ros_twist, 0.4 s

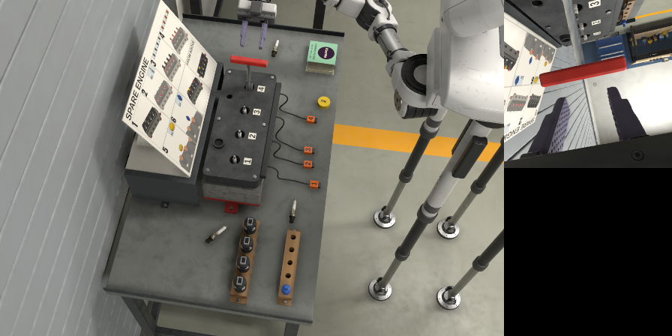R 718 -137 323, 1 94 -35, -100 1 -1, 44. Base. Camera 530 1017 1681, 8 -48 -87, -99 -16 0

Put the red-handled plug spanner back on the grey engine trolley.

twist: {linear: {x: -0.001, y: -0.009, z: -0.176}, angular: {x: 0.58, y: 0.00, z: -0.04}}
gripper: {position: 0.044}
cmd_vel: {linear: {x: 0.000, y: 0.000}, angular: {z: 0.000}}
